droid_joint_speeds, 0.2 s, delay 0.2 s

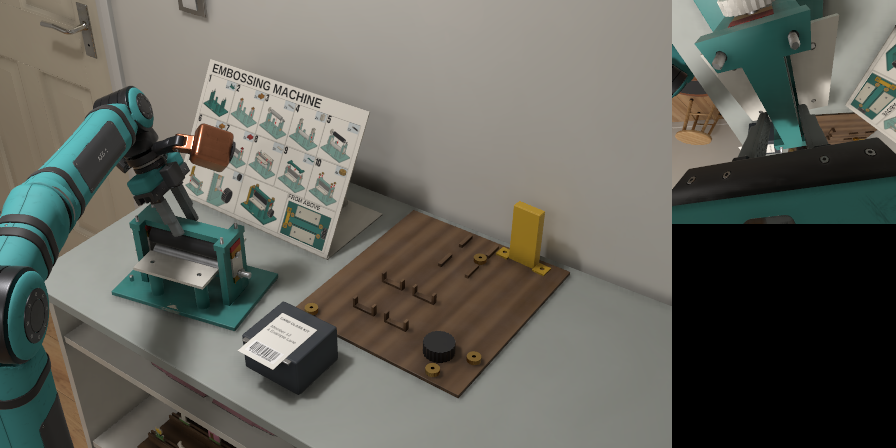R joints -11 -6 103 -24 92 110, 568 6 150, -6 -42 -91, 99 -14 -1, 39. Base. Camera -660 -690 1117, 77 26 -58, 29 -96 -3

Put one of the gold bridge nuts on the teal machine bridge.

[0.00, -0.01, -0.10, -0.01, 0.09, -0.08, 0.65, 0.000, 0.000, 0.00]
